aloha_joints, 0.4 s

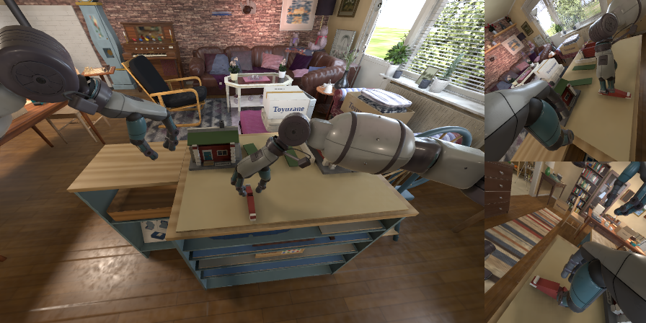R joints 98 53 -78 119 97 -60 -31, 572 -78 955, 0 0 -100, 0 100 0, 31, tips 21 32 153, 30 84 155, 6 84 155. L joints 114 66 -73 127 84 -68 23, 601 175 1132, 0 0 -100, -76 65 0, 31, tips 21 -32 153, 30 -83 155, 6 -83 155. Torso joints 452. Base. Head -6 42. Camera 213 -9 1415, 74 -8 -67, -11 -99 0
[1.987, 1.144, -1.279, 2.225, 1.469, -1.186, 0.410, 0.26, 0.021, -0.032, 0.153, 0.030, -0.083, 0.155, 0.006, -0.083, 0.155, 1.711, 0.931, -1.369, 2.072, 1.697, -1.045, -0.534, 0.26, 0.021, 0.032, 0.153, 0.030, 0.084, 0.155, 0.006, 0.084, 0.155, 0.452, 0.000, 0.000, 0.000, -0.106, 0.735]

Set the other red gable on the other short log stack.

[1.986, 1.145, -1.279, 2.225, 1.470, -1.186, 0.409, 0.26, 0.021, -0.032, 0.153, 0.030, -0.083, 0.155, 0.006, -0.083, 0.155, 1.706, 0.933, -1.369, 2.073, 1.693, -1.040, -0.535, 0.26, 0.021, 0.032, 0.153, 0.030, 0.084, 0.155, 0.006, 0.083, 0.155, 0.452, 0.000, 0.000, 0.000, -0.106, 0.735]
